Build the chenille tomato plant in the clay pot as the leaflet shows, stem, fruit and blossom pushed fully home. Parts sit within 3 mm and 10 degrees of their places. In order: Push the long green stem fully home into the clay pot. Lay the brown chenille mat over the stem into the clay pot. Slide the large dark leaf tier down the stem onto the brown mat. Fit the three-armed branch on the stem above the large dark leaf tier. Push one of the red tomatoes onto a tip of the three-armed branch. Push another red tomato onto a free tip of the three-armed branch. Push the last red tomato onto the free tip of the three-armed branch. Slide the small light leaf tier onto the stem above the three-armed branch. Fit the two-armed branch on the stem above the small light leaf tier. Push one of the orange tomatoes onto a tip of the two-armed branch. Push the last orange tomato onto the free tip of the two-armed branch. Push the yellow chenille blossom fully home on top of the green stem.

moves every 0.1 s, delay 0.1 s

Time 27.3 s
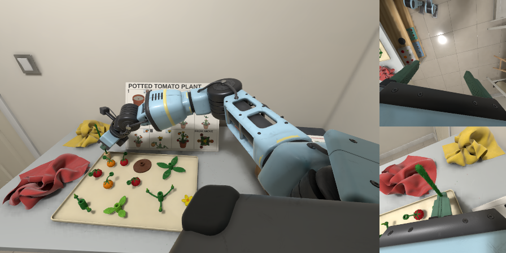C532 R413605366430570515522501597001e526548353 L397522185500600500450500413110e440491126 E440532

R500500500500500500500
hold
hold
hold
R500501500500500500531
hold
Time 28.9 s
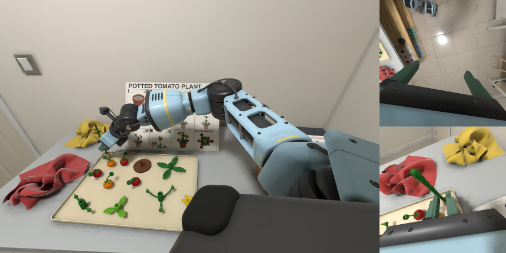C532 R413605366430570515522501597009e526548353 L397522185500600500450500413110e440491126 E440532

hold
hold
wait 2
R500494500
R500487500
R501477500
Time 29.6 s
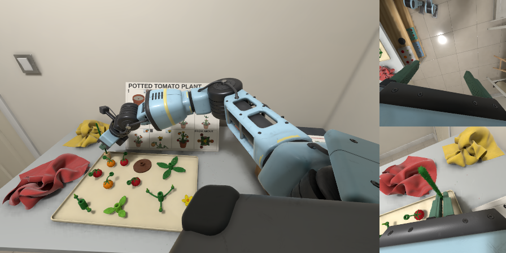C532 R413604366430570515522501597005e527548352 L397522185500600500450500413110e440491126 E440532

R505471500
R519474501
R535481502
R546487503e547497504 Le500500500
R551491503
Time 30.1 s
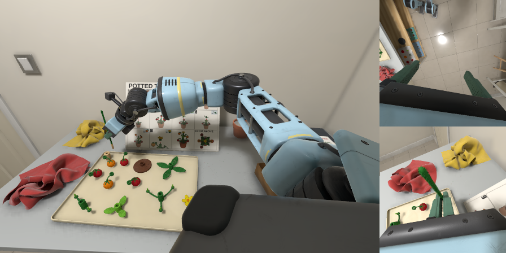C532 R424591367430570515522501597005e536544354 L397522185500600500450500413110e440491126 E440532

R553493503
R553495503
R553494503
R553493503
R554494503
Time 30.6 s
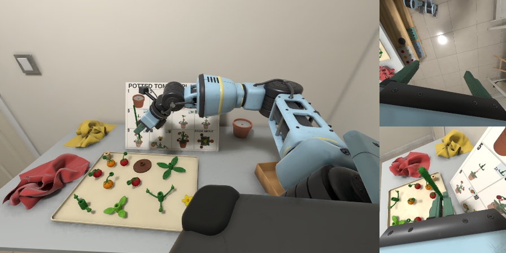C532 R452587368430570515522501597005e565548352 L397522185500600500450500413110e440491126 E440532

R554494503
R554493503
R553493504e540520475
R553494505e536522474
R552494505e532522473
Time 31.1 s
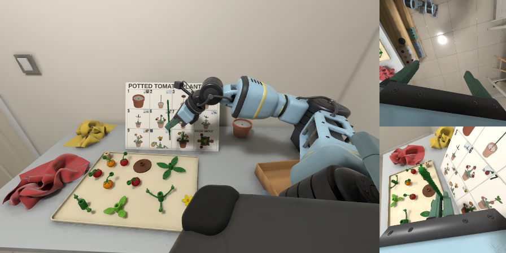C532 R481583370430570516522501597005e590558341 L397522185500600500450500413110e440491126 E440532

R553495506e529520472
R553494507e527519471
R554494509e523517472
R553495510e518514475
R553496511499500499500e514513478
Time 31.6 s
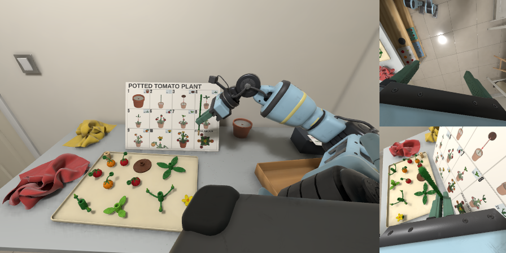C532 R510580374430570516522501597005e606568325 L397522185500600500450500413110e440491126 E440532

R552496512e511511481
R551496514e509508484
R551497516e507507487
R550497518e504502493
R549498521e502500497
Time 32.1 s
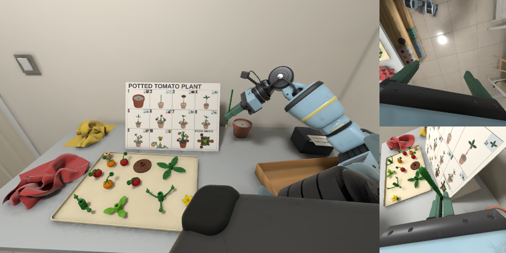C532 R538577382430570515522501597005e612574315 L397522185500600500450500413110e440491126 E440532

R546500526e499495504
R541502532e495492511
R532505540e489488521
R523508545e484485527
R515511544e481485528
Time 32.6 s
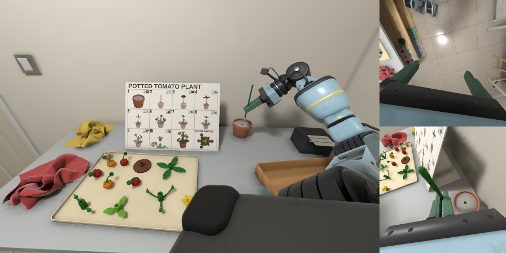C532 R560578399430570515522501598005e610571319 L397522185500600500450500413110e440491126 E440532

R509513538e483483524
R504514524e490487515
R502513511e497494505
R500508504e500498500
hold
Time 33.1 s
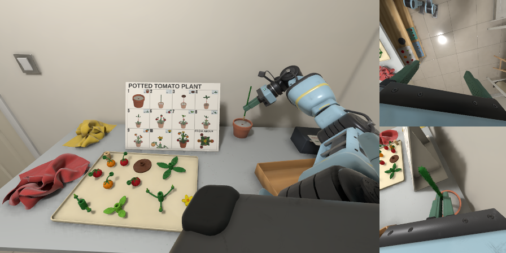C532 R564585413431570516523501597005e604565329 L397522185500600500450500413110e440491126 E440532

hold
hold
R500505500
R501510501
R501513501
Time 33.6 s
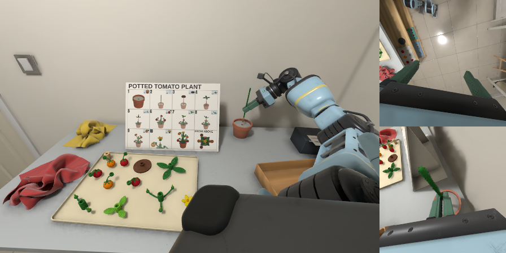C532 R563587413431570516523501597005e604565329 L397522185500600500450500413110e440491126 E440532

R500513501
R500513500
R500512500
R500511500
R500511500
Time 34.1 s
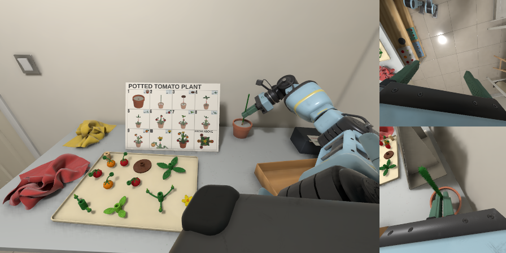C532 R563594413431570516523501597005e604567328 L397522185500600500450500413110e440491126 E440532

R501510500
R501509500
R501508500
R501510500
R501510500
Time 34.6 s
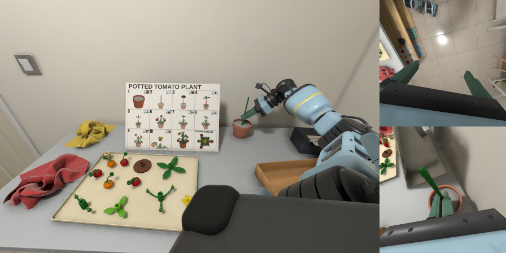C532 R564597414430569517523500597005e604568328 L397522185500600500450500413110e440491126 E440532

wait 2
R501504501
R500500501
R500499500
R500499500
hold
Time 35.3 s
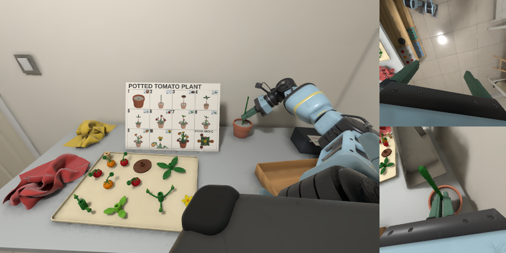C532 R564597413431570516523500597005e604567327 L397522185500600500450500413110e440491125 E440532

hold
R500499500500500500525
hold
hold
hold
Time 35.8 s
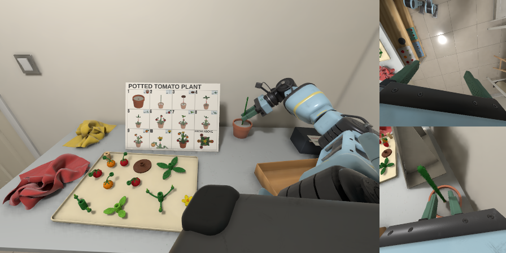C532 R564596413431570516523500597030e604567328 L397522185500600500450500413110e440491126 E440532

hold
hold
R504496499
R509491497e501503498
R517485492
R523481484
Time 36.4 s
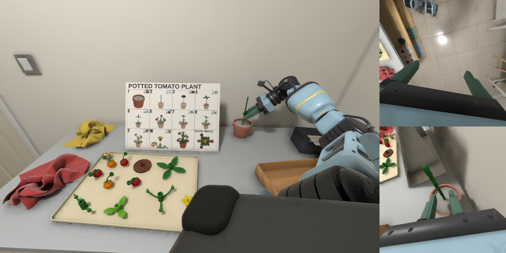C532 R566593412431570516523500597030e605567327 L397522185500600500450500413110e440491126 E440532

R524483471
R519488459
R502491454e522516461
R484494455500500500503
R467497464
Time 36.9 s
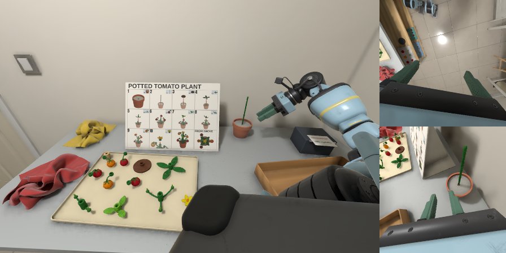C532 R573586394431570517523500597031e615570313 L397522185500600500450500413110e440491126 E440532

R456499471
R451501476e502508491
R450502478e500507496
R449502479e499502501
R449503480e498499505
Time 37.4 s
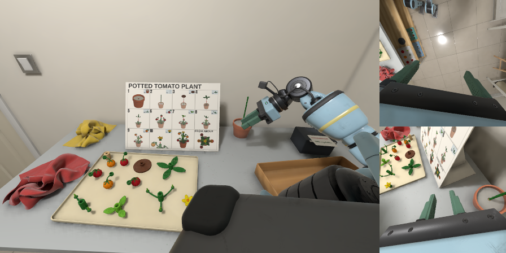C532 R550586379431571516523500597033e618575304 L397522185500600500450500413110e440491126 E440532

R449503481e496499509
R449504482e494496514
R449505483e493495517
R449506484500499501503e489494522
R449506486
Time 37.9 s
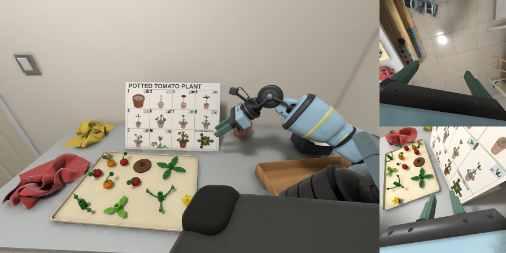C532 R522588368431571516523501597033e616573310 L397522185500600500450500413110e440491126 E440532

R448507487
R448508488
R448508489e474487535
R448509490
R448509491
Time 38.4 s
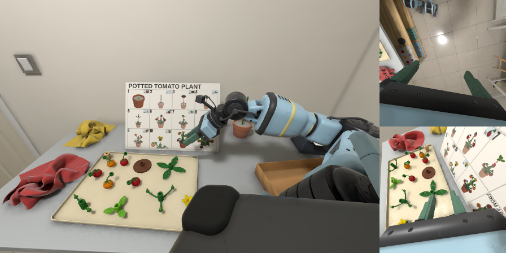C532 R493593361431570515522501598036e606566326 L397522185500600500450500413110e440491126 E440532

R449510492
R449511494
R448512495
R449512496
R454514496
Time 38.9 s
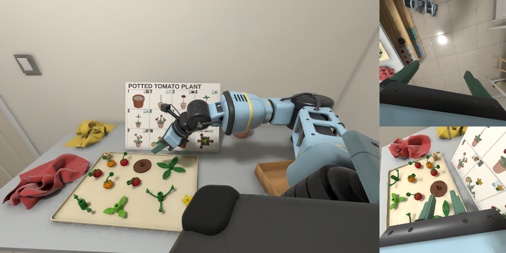C532 R468598357431571514522502598036e584555345 L397522185500600500450500413110e440491126 E440532

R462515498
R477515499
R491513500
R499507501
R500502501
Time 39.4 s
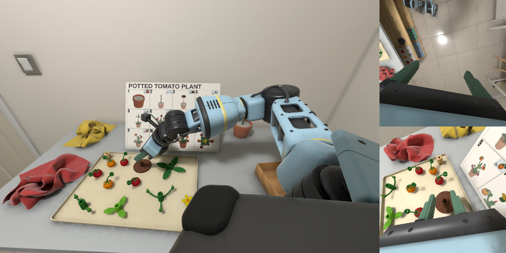C532 R452607355431571514522502598036e566552352 L397522185500600500450500413110e440491126 E440532

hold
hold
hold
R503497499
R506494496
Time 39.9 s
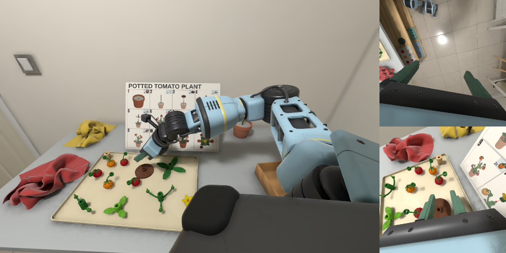C532 R452607355431571515522502598036e566552352 L397522185500600500450500413110e440491126 E440532

R508493488
R508497481
R505503485
R502508493
R500507498500499500500
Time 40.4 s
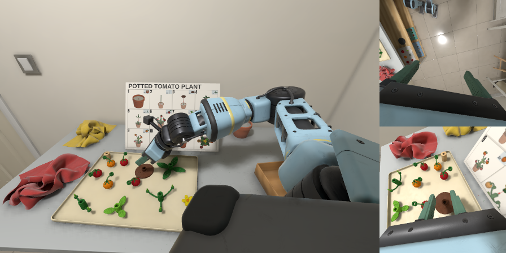C532 R455606349431570515522501598036e569553351 L397522185500600500450500413110e440491126 E440532

hold
hold
hold
R500504500
R500509500500500500497
R500516499e495500502
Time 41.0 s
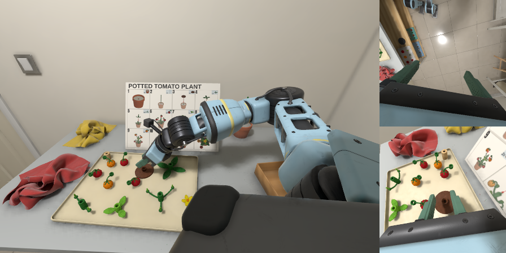C532 R455608349430570514521501598035e569553351 L397522185500600500450500413110e440491126 E440532

R500521499e494499502
R500517500
R500512500
R500506500
R500502500
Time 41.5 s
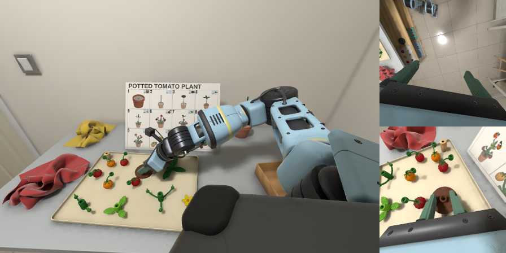C532 R455617349431571514521501598033e566553352 L397522185500600500450500413110e440491126 E440532

hold
hold
R500500500500500500480
hold
hold
hold
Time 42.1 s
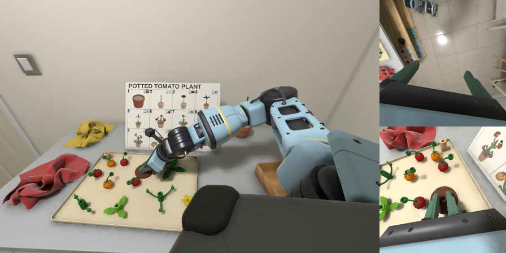C532 R455617349431571514521501598017e566553352 L397522185500600500450500413110e440491126 E440532

hold
R500500500500500500494
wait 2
R500494500
R502487501
R509478503
R517472506
R527467509
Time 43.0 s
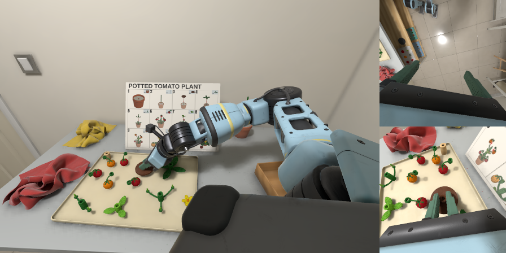C532 R456613349431571514521501598017e570553351 L397522185500600500450500413110e440491126 E440532

R535467512
R538467513
R538466514
R538467514e531516478
R539468515e526517479
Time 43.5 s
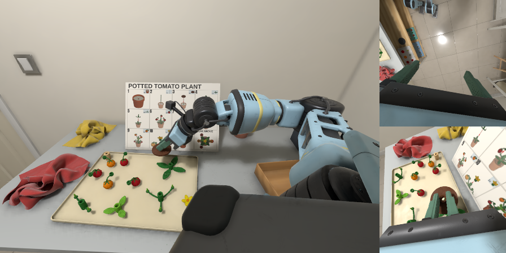C532 R475593356430570514521501598017e590558341 L397522185500600500450500413110e440491126 E440532

R540469516e522516480
R540471518
R540472520
R541474521
R542476522
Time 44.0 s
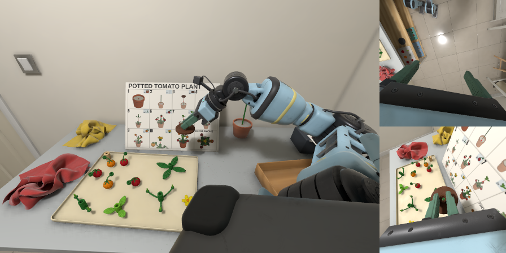C532 R496576365430570514521501598017e602565330 L397522185500600500450500413110e440491126 E440532

R542477524
R542479526
R542482527
R542484528
R542486529
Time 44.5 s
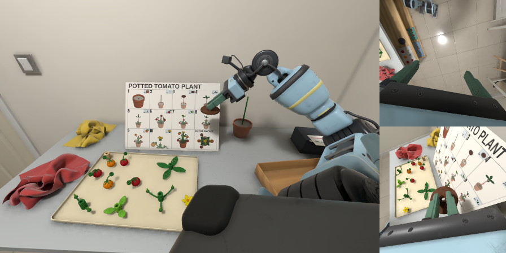C532 R517565376430570514521501598017e606567326 L397522185500600500450500413110e440491126 E440532

R541488530e497497504
R541490531e495497506
R541492532e493494509
R541494533500501499500e494488508
R540496534e493481511
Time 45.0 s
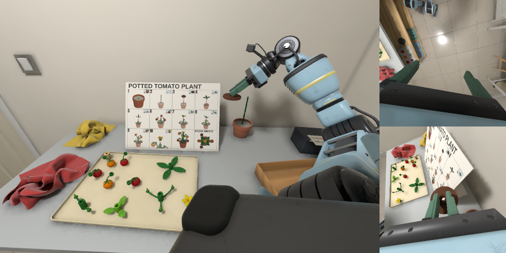C532 R542558394430570515521501598017e605564328 L397522185500600500450500413110e440491126 E440532

R539499534e489483513
R535503532e486486515
R529507527e486489514
R517511517
R507512508
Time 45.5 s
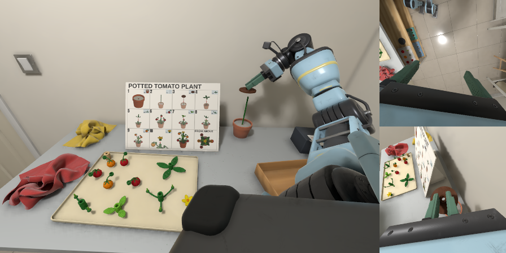C532 R562558411430570515521500598017e599556335 L397522185500600500450500413110e440491126 E440532

hold
R501502501
hold
hold
R499505500
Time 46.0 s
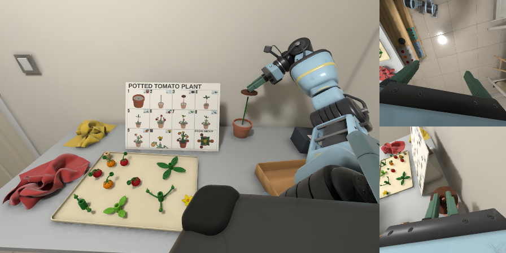C532 R564561413430570516522500598017e598556335 L397522185500600500450500413110e440491126 E440532

R499509499
R500511499
R500512500
R500513500
R500515500
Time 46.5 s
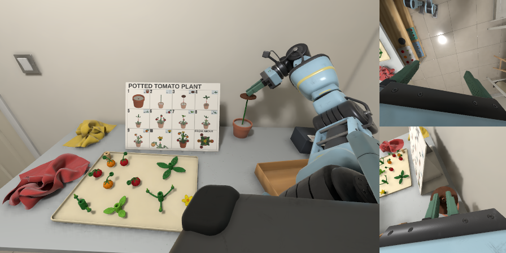C532 R563566413430570516522500598017e600558333 L397522185500600500450500413110e440491126 E440532

R500521500
R500529500e505511495
R500535500
R500539500
R501541500
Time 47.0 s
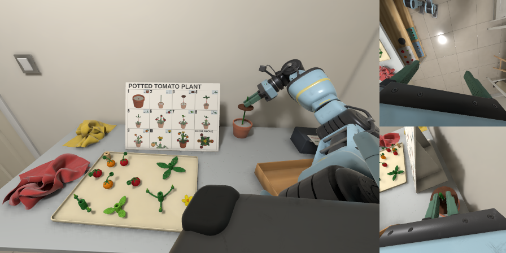C532 R563581413430570516522500598017e603562330 L397522185500600500450500413110e440491126 E440532

R500539500
R500534500e501512496
R500528500
R501520500
R501513500
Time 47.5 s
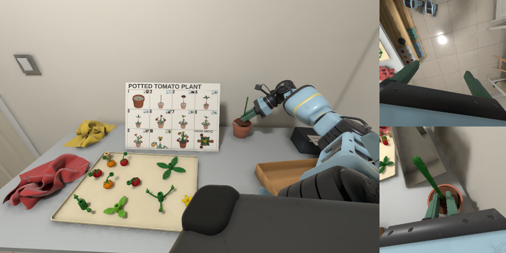C532 R563598413430570516522500598017e604568327 L397522185500600500450500413110e440491126 E440532

R500506500
hold
hold
R500500500500500500515
hold
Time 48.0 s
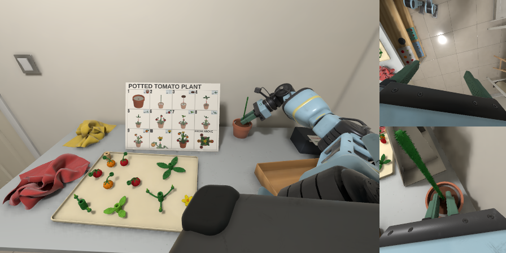C532 R564602413430570516522500597018e604569327 L397522185500600500450500413110e440491126 E440532

hold
hold
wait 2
R504496499
R508491497
R512485490
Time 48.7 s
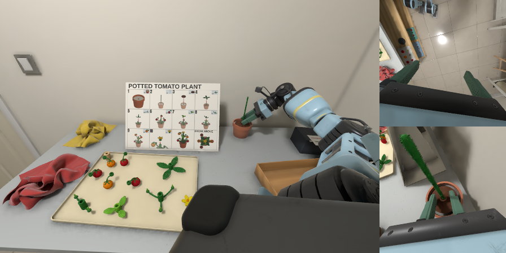C532 R565601413430570516522500597032e605568327 L397522185500600500450500413110e440491126 E440532

R512480480500499500500
R504483466500497500500e519507473
R491488456500496500500e520513468
R480493453500495500500
R473495455499495501503
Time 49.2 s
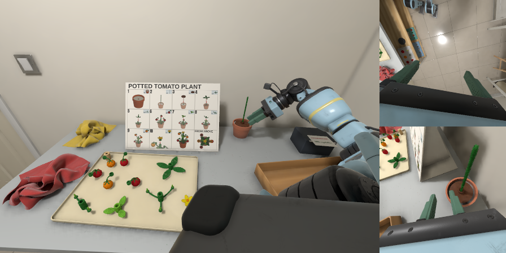C532 R565593397430570514518499598032e613571316 L397522185500600500450500413110e440491126 E440532

R467497458499495501500e509508480
R462498462500495501500e506508484
R458500466500494500500e503505491
R456501469499494500500e501502497
R454502472499495501500e498502503
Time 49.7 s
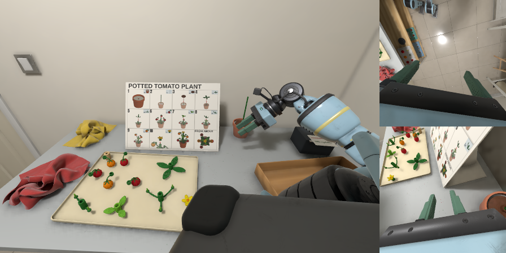C532 R546591375429570507509500600035e618574305 L397522185500600500450500413110e440491126 E440532

R453504473499495501500e497501506
R453504476500495501500e495498511
R452505478500495500500e492497517
R451506480500495500500
R450507482500495500503
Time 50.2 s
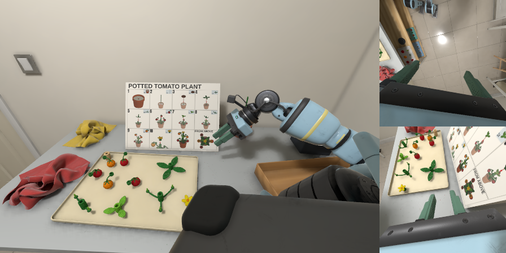C532 R520594362429570499500501600035e616574310 L397522185500600500450500413110e440491126 E440532

R450508485500495500500
R450508487500495501500e478489533
R450509489500495501500e473489535
R450509491500495500500e470486536
R456512493500497500500
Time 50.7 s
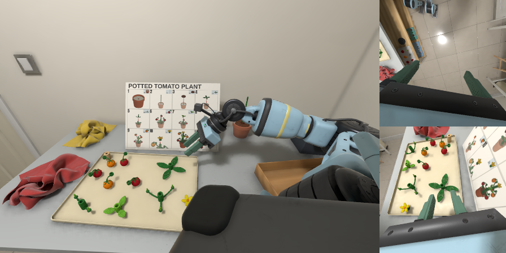C532 R496598354429570493491501600038e605567327 L397522185500600500450500413110e440491126 E440532

R464514495500498500500
R478515497
R491512500
R498507501
hold
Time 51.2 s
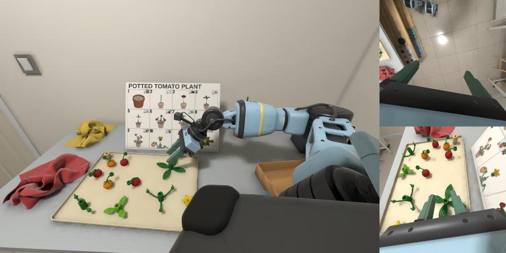C532 R480605352430570490488501599038e594561338 L397522185500600500450500413110e440491126 E440532

hold
hold
R500504500
R500509500500500500495
R500516501
R501520501500500500495
